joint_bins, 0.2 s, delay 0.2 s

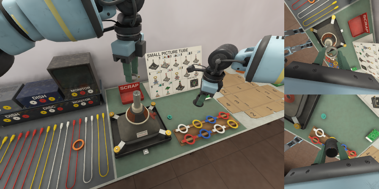R joints 137 44 -117 94 -76 76 -20, 542 -270 182, 0 0 -100, 91 -42 0, 35. L joints 135 14 -87 80 -74 100 -44, 517 33 338, 0 0 -100, 93 -37 0, 39. Torso joints 407. Base. Head 0 44. Camera 195 -1 556, 72 0 -70, -1 -100 0

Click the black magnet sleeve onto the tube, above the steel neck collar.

129 128 128 129 128 128 129 52 128 129 128 130 128 128 129 64 128 127 131 128 128 128
